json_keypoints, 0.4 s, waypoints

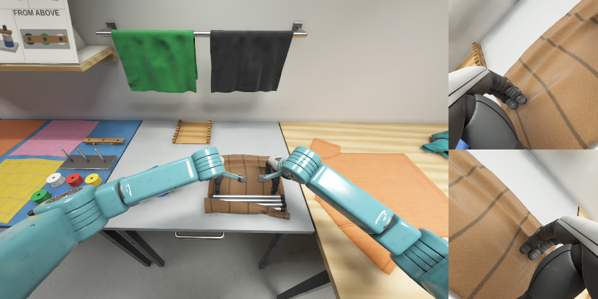R 537 -165 777, -5 0 -100, 100 -1 -5, 74, tips 15 3 124, 21 91 125, 4 93 125. L 539 22 777, -5 0 -100, -100 1 5, 76, tips 15 -2 125, 21 -92 125, 5 -95 125. Base. Head 0 45. Camera 180 0 1290, 71 0 -71, 0 -100 0
{"right": {"points": [543.0, -165.2, 896.9, 490.1, -164.8, 779.3, 583.9, -166.0, 774.7], "thumb": [15.2, 3.3, 124.3], "index": [21.0, 91.4, 125.3], "middle": [4.0, 93.0, 124.9]}, "left": {"points": [545.0, 22.2, 896.6, 491.1, 22.9, 779.1, 587.3, 22.0, 774.4], "thumb": [15.1, -2.2, 124.5], "index": [21.2, -91.7, 125.5], "middle": [4.7, -95.1, 124.7]}, "base": [0.0, 0.0, 0.000], "head": [0.001, 0.785]}

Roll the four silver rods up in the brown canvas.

{"right": {"points": [545.6, -166.3, 895.8, 490.5, -165.8, 778.7, 587.4, -167.0, 773.3], "thumb": [15.2, 1.3, 124.3], "index": [21.5, 91.5, 125.3], "middle": [4.1, 96.7, 125.0]}, "left": {"points": [548.5, 22.3, 894.7, 491.8, 23.0, 777.9, 590.7, 22.1, 772.0], "thumb": [14.8, -1.2, 124.5], "index": [21.2, -92.1, 125.2], "middle": [3.6, -95.7, 126.0]}, "head": [0.003, 0.784]}
